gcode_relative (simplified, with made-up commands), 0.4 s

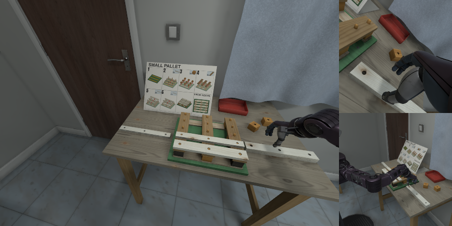R 486 -424 78, 0 0 -100, 98 -20 0, 47, tips 13 9 104, 20 69 105, 5 69 105, -8 34 54, -18 32 49. Base. Camera 137 -3 485, 79 0 -61, 0 -100 0

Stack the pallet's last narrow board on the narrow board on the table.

G91 G1 X3.4 Y87.1 Z16.5 A0.0 B0.0 C0.0 S47.1
M100 (ring) 0.0 -0.1 1.9
